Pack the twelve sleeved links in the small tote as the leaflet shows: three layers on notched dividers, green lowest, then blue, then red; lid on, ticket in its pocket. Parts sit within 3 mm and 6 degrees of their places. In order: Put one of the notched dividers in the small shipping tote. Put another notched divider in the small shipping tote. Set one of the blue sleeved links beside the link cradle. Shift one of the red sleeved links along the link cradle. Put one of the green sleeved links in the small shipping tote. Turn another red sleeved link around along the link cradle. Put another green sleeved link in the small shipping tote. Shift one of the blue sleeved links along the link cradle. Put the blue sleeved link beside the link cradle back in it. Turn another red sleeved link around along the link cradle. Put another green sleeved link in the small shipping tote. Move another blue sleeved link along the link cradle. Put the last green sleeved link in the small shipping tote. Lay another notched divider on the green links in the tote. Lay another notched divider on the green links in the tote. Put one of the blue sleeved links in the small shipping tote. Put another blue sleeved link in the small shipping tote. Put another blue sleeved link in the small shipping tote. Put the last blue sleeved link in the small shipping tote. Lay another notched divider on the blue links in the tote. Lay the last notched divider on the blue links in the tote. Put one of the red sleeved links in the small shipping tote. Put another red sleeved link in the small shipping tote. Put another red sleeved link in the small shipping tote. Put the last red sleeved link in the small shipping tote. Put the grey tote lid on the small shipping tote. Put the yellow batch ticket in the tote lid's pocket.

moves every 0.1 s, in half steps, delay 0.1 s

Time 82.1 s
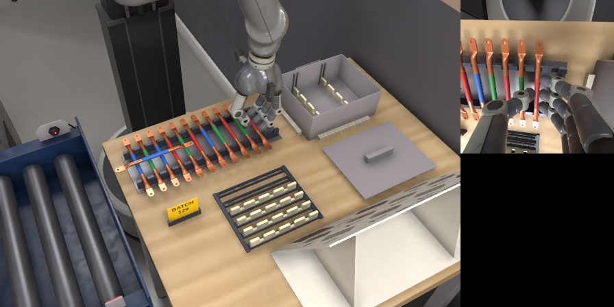C549 R513708461491599496589510544004t500485676i530513678m500513678r470513678e475552481

Ri500492497
hold
hold
R500490500
R502482501
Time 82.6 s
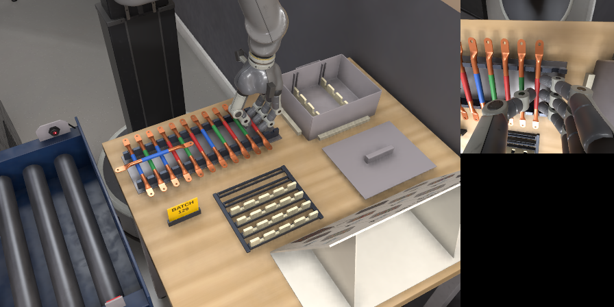C549 R513708461491599496589510544004t500486675i530512678m500513678r470513678e475552481

R515476507
R529476515
R534488517
R529502515
